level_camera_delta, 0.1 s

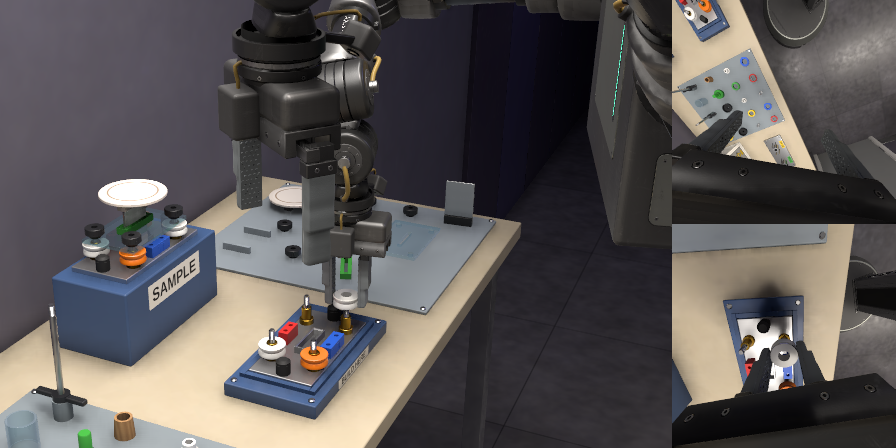R 22 649 1225, 0 100 0, 97 0 -24, 34. L -40 328 748, 0 100 0, 49 0 -87, 110. Camera 728, 1 41 91, 100 -1 0

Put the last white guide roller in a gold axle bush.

R500506500500500500491 L500500500
